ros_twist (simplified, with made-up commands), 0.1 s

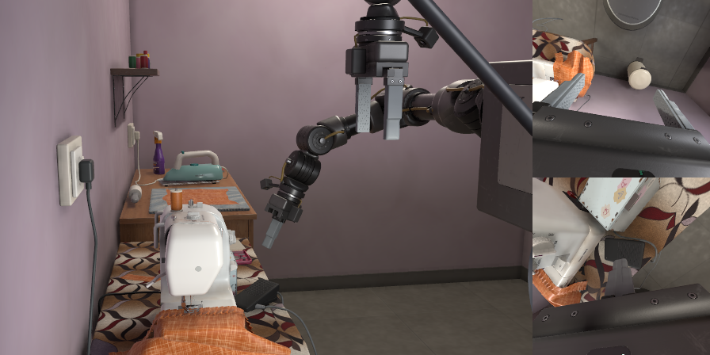R 445 -613 887, 43 7 -90, -52 -79 -31, 0. L 386 -21 1224, 0 0 -100, 0 100 0, 110. Camera 689 804 1293, -16 -97 -16, -99 17 0

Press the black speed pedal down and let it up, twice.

right_twist: {linear: {x: 0.015, y: 0.021, z: -0.120}, angular: {x: 0.18, y: 0.19, z: -0.39}}
right_gripper: {position: 0.000}
left_twist: {linear: {x: 0.000, y: 0.000, z: 0.000}, angular: {x: 0.00, y: 0.00, z: 0.00}}
left_gripper: {position: 0.110}
